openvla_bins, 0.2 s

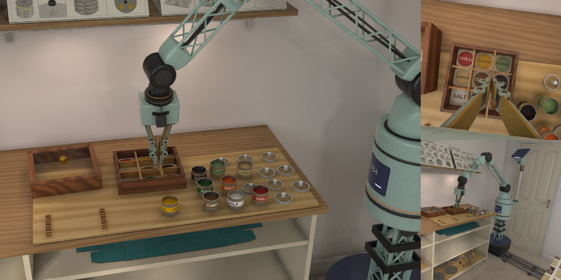R -176 57 1974, -7 79 62, 97 -8 21, 4. Camera 1066, 2 -88 -47

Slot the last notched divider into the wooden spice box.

128 131 130 128 128 128 0
